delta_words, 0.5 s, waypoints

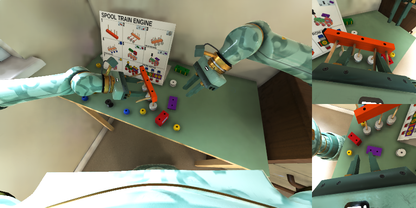R 127 329 256, -50 86 -10, -19 1 98, 27. L -66 356 295, 81 50 30, 35 0 -94, 66. Base. Camera 488, 0 86 51, 100 0 0

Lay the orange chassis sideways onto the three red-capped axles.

R right 0 L left 1 down 15 tipaway 0 close 10 B500500500
